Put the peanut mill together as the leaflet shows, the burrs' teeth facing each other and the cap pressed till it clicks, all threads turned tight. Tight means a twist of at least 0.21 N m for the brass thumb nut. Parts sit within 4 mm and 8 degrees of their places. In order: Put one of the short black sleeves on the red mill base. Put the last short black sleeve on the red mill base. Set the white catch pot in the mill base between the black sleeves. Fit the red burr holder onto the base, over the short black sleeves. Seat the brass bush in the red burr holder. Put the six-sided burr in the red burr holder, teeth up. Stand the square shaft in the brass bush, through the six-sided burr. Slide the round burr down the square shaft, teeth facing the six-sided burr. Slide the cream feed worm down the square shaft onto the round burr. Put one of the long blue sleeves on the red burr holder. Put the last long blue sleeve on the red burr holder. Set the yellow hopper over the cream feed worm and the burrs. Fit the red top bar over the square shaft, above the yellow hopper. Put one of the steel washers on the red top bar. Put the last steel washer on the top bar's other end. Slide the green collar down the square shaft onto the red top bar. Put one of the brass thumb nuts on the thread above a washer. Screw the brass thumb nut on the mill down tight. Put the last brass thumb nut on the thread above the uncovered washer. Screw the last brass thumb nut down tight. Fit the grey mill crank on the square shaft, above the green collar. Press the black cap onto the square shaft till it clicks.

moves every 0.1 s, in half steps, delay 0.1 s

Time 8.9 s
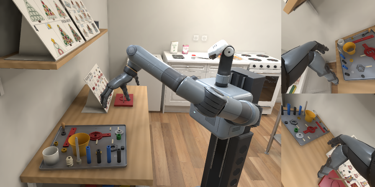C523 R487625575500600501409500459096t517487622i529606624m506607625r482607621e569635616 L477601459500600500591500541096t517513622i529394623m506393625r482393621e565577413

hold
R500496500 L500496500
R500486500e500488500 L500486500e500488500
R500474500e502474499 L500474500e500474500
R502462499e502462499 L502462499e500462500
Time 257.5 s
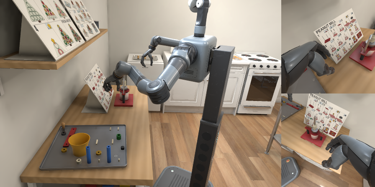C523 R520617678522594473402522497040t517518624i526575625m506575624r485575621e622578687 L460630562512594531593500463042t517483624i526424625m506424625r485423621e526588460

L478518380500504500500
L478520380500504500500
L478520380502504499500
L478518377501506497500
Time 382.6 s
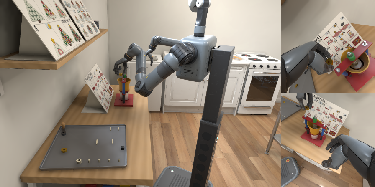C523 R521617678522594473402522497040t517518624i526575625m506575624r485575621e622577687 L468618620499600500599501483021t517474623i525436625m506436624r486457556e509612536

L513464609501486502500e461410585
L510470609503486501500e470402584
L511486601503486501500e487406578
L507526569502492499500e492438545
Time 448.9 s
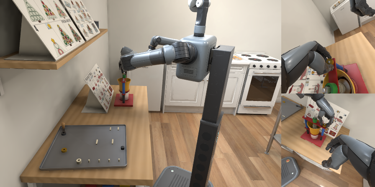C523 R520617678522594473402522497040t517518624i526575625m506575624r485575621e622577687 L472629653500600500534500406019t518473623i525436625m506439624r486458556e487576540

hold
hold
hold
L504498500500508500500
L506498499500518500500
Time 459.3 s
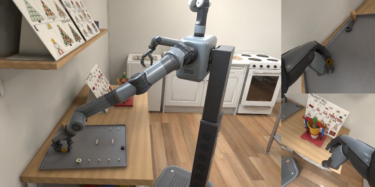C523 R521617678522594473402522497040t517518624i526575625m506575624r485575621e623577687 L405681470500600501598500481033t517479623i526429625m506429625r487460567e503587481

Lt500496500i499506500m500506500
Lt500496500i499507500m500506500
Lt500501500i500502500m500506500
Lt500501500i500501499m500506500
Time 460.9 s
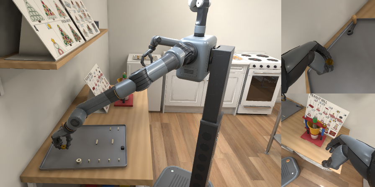C523 R521617678522594473402522497040t517518624i526575625m506575624r485575621e622577687 L405675470500600500598500482021t517475623i525436625m506438624r487460559e504581476

hold
Lt502485496i499510497m500505498r500499499
hold
L502500499
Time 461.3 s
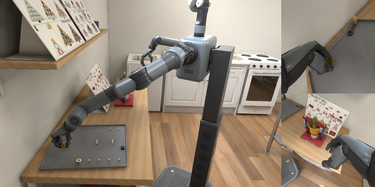C523 R520617678522594473402522497040t517518624i526575625m506575624r485575621e622577687 L405674470500600499598499482021t517474624i525436625m506438624r487459557e504579475

L503498501t502485496r500499499
L505484511t502484496i499511496
L510472524500498500500
L520470544501496502500
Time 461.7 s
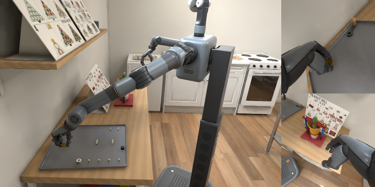C523 R520617678522594473402522497040t517518624i526575625m506575624r485575621e623577687 L405672472500600499598499482021t516474623i525436625m506438624r486457556e504577474

L531474561e524458466
L535476572502498499500e531482467
L540472584502496499500e531488469
L544464595503494501500e528482473
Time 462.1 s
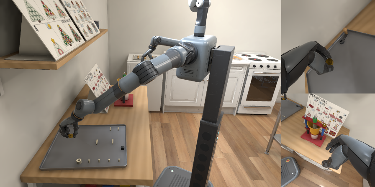C523 R521617678522594473402522497040t517518624i526575625m506575624r485575621e622578687 L413665488501600499599499485021t516474623i525436625m506438624r486457556e510568465

L546462601503494501500
L546462601503494501500
L546464601503496501500
L546464601503496501500
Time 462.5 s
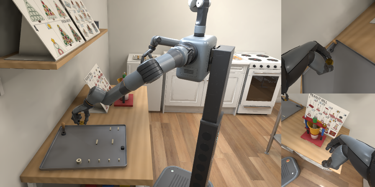C523 R521617678522594473402522497040t517518624i526575625m506575624r485575621e622577687 L422658508500600500599500489021t516474623i525436625m506438624r486457556e513566463

L546464601502494499500
L546464598502494499500
L546464598502496499500e483512515
L546462601502496499500e479520520
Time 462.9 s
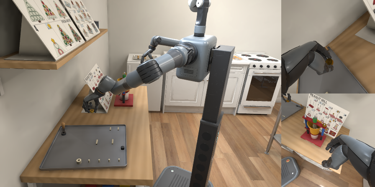C523 R521617678522594473402522497040t517518624i526575625m506575624r485575621e622577687 L434649532499600502600501493021t516474623i525436625m506438624r486457556e512567464

L547464600502496499500e477526524
L547464600500496500500
L545464599500496500500
L545464599502494499500
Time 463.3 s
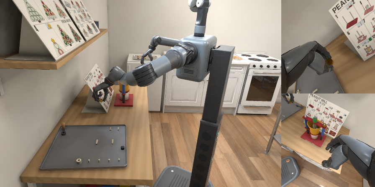C523 R521617678522594473402522497040t517518624i526575625m506575624r485575621e622577687 L443642552499600502600501496021t516474623i525436625m506438624r486457556e508572468

L546464598502494499500
L547464600503496501500e462540568
L546464598501496502500
L548462602500494500500e460532588
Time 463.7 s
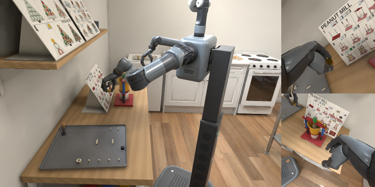C523 R520617678522594473402522497040t517518624i526575625m506575624r485575621e622577687 L453634574498600504600502501021t516474623i525436625m506438624r486457556e501582481

L547464600502494499500e462520594
L546464601502496499500e467516600
L545464599502496499500e474514607
L545464597500496500500e482510608
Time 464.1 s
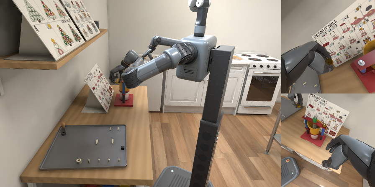C523 R520617678522594473402522497040t517518624i526575625m506575624r485575621e622577687 L463625596498600504600501504021t516474623i525436625m506438624r486457556e493588501

L543468589500496500500e489506601
L537478576502496499500t503484496m500504499e497502586
L522502547
L509524518
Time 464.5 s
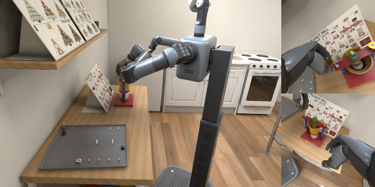C523 R521617679522594473402522497040t517518624i526575625m506575624r485575621e622577687 L472620615499600504600501508021t517474623i525436625m506438624r486457556e490589523

L501522502
hold
L501500497501500502500
hold
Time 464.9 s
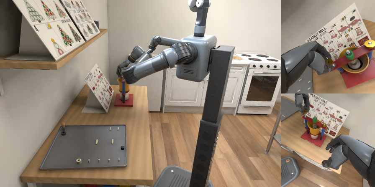C523 R520617678522594473402522497040t517518624i526575625m506575624r485575621e623577687 L472623615498600505600501508021t517474623i525436625m506438624r486457556e491591525

hold
hold
hold
L500502500499500498500
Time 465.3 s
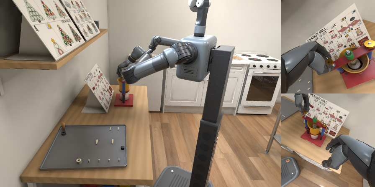C523 R521617678522594473402522497040t517518624i526575625m506575624r485575621e622577687 L473623616498600505600502508021t517474623i525436625m506438624r486457556e491591525

L501504502496500498500
L501506502496500500500
L501506502
L500504500
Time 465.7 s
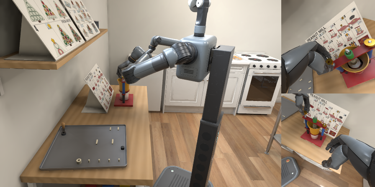C523 R521617678522594473402522497040t517518624i526575625m506575624r485575621e622577687 L473625616498600502600502508021t517474623i525436625m506438624r486457556e491591526

L499504498
L499508498
L499510498
L500510500
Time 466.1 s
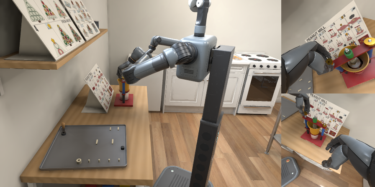C523 R521617678522594473402522497040t517518624i526575625m506575624r485575621e623577687 L473626616498600502600502508021t517474623i525436625m506438624r486457556e491591526

L500510500
L500508500
L500506500
L500504500
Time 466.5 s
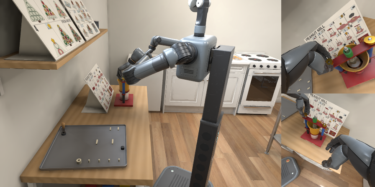C523 R521617678522594473402522497040t517518624i526575625m506575624r485575621e623577687 L473628616498600502600502508021t517474623i525436625m506438624r486457556e491592526

hold
L498502501
hold
L500500500
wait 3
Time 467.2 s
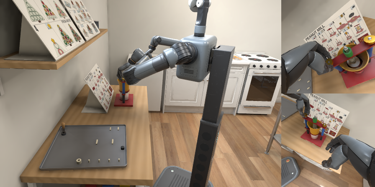C523 R521617678522594473402522497040t517518624i526575625m506575624r485575621e622577687 L473628616498600502600502508021t517474623i525436625m506438624r486457556e492592526

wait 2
L498500501496512498500
L497500502493526497500t503482495i499513496m500505499
L497502502496544498500t503481495
L497502502499560498500
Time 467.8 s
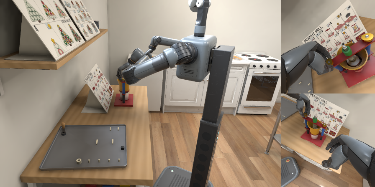C523 R521617678522594473402522497040t517518624i526575625m506575624r485575621e622577687 L473628616500600500600500498021t517474623i525436625m506438624r486457556e491591525

L498502501500580500500e490470431
L499502503502596499500
L501502502502602499500
L501502502502602499500
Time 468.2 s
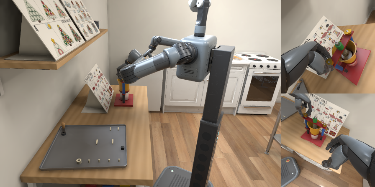C523 R521617678522594473402522497040t517518624i526575625m506575624r485575621e622577687 L473628616500600499577499436020t517475624i525437625m506439625r486457556e489583507

L501502502502602499500
L501502502502600499500e486438485
L500502500501594497500
L500502500499588498500
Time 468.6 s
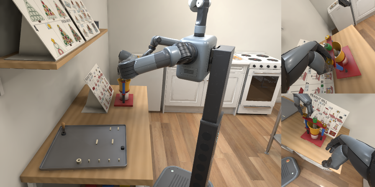C523 R521617678522594473402522497040t517518624i526575625m506575624r485575621e622577687 L473629616500600500520500402020t517475624i525437625m506439625r486457556e487574503

L500502500500588500500
L502502499502594499500
L502502499501600497500
L502502499499602498500
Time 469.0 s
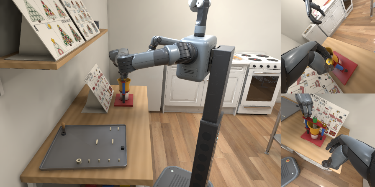C523 R521617678522594473402522497040t517518624i526575625m506575624r485575621e623577687 L473628616500600500454500411020t518474624i525436625m506439625r486457556e485571511

L502502499499604498500
L502502499499604498500e506490609
L501502497499596498500e511478601
L501502497500578500500
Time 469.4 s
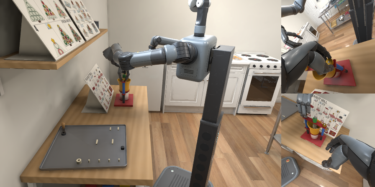C523 R521617678522594473402522497040t517518624i526575625m506575624r485575621e623577687 L474628616501600500405501469020t518474624i525436625m506438625r486457556e485572532

L501500497498554501500
L501500497498524501500
hold
hold
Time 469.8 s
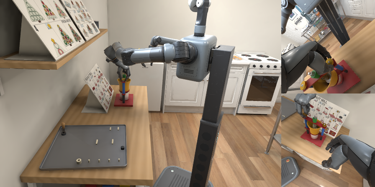C523 R521617679522594473402522497040t517518624i526575625m506575624r485575621e623577687 L474628616501600500400501510020t517474624i525436625m506438625r486457556e487570544

L500500500498492501500t501489498i499507498m500502499
L500498500500478500500t500499500i500501500m500501500
L500498500500460500500t500501500i500499500m500499500
L500498500500442500500t501501500i500498500m500499500e486500443
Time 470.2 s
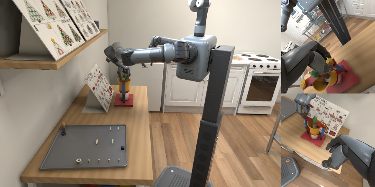C523 R521617678522594473402522497040t517518624i526575625m506575624r485575621e623577687 L474628616501600500400501502022t517475624i525436625m506438625r486457556e486570542

L500500500500420500500t501502500i500498500m500498500
L499500498500404500500t501502500i500497500m500497500
L499498498502398499500t501503500i500497500m500496500e495494397
L500498500502398499500t500501500
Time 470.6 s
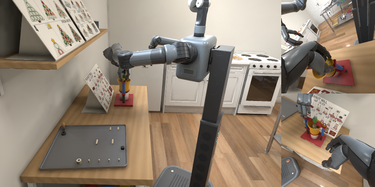C523 R520617678522594473402522497040t517518624i526575625m506575624r485575621e622578687 L473629616500600499415500447027t517478624i525433625m506435625r486457556e484571526

L500500500500404500500t500499500i500497500m500497500r500501502
L498500501501410502500t499497500i500499500m500497500r500501505
L501500502503414501500m500498499r500502507
L501500502503416501500r500502506e510508463
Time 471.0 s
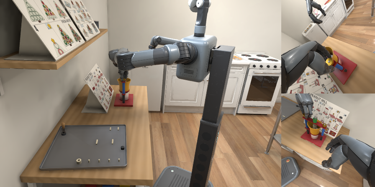C523 R521617678522594473402522497040t517518624i526575625m506575624r485575621e622578687 L473628616501600498472499404030t517478624i526430625m506431625r487458558e484567508

L500500500501418502500r500501505
L500500500501414502500
L500500500501408502500r500500502
L498500501501402502500
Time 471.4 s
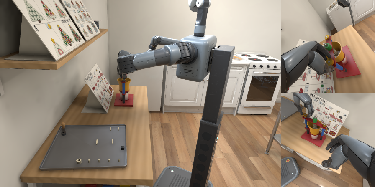C523 R521617678522594473402522497040t517518624i526575625m506575624r485575621e622577687 L473628616501600499536499407030t517477624i526430625m506430624r487460565e486571503

L497500502499398503500r500500501
L498500501499396503500e498538574
L498500501499396503500
L498498501498412501500
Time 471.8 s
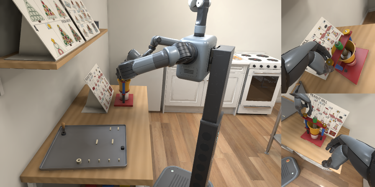C523 R521617678522594473402522497040t517518624i526575625m506575624r485575621e622577687 L473628616501600500590499457030t516477624i526430625m506430624r487460566e487580513

L500498500497434502500t501498499
L500498500497462502500
L500498500498486501500t501498499
hold
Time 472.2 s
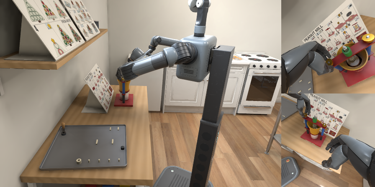C523 R521617679522594473402522497040t517518624i526575625m506575624r485575621e623578687 L473628616501600500600499506030t517477624i526430625m506430624r487460566e488586526

L499500498t501497499
Lt500499500i500504499m500502500
L500500500499502503500t500500501i499507499m500505500
L499498498499504503500t500501500
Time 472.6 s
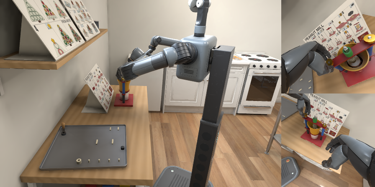C523 R521617678522594473402522497040t517518624i526575625m506575624r485575621e623578687 L473628616501600499600499507029t517477623i526431625m506431624r487460566e489586527

L499500498500510500500m500505500
L499500498500518500500m500505500
L500500500500528500500i500499500m500505500e493484474
L500500500500542500500m500505500
